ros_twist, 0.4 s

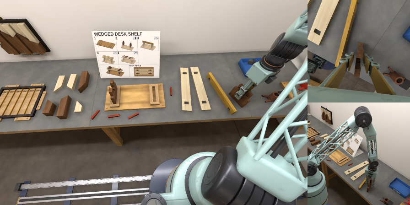R 487 -363 74, 0 -1 -100, 39 -92 1, 40. Base. Camera 47 205 780, 51 -4 -86, -7 -100 0

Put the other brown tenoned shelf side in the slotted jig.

twist: {linear: {x: 0.000, y: 0.000, z: -0.008}, angular: {x: 0.00, y: 0.00, z: 0.00}}
gripper: {position: 0.009}
cmd_vel: {linear: {x: 0.000, y: 0.000}, angular: {z: 0.000}}
